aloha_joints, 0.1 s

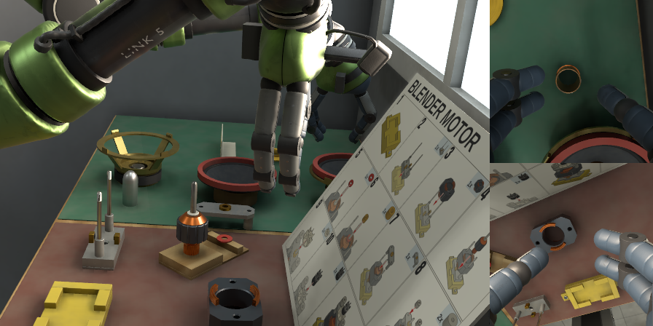R joints 2 36 91 43 -108 124, 658 -169 217, 4 2 -100, -27 -96 -3, 36, tips 0 -27 145, 12 26 147, -12 26 147. L joints 8 43 56 3 -57 151, 791 347 96, 7 27 -96, 97 -26 0, 42, tips 0 30 146, 12 -29 147, -12 -29 147. Torso joints 600. Base. Camera 602 -754 437, 3 94 -35, 100 0 7
[0.133, 0.755, 0.982, 0.056, -0.992, 2.635, 0.33, 0.000, 0.030, 0.146, 0.012, -0.029, 0.147, -0.012, -0.029, 0.147, 0.039, 0.634, 1.596, 0.744, -1.892, 2.159, 0.29, 0.000, -0.027, 0.145, 0.012, 0.026, 0.147, -0.012, 0.026, 0.147, 0.600, 0.000, 0.000, 0.000]

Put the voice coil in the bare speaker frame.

[0.136, 0.756, 0.910, 0.062, -0.921, 2.626, 0.33, 0.000, 0.030, 0.146, 0.012, -0.029, 0.147, -0.012, -0.029, 0.147, 0.039, 0.634, 1.595, 0.744, -1.891, 2.159, 0.29, 0.000, -0.027, 0.145, 0.012, 0.026, 0.146, -0.012, 0.026, 0.146, 0.600, 0.000, 0.000, 0.000]
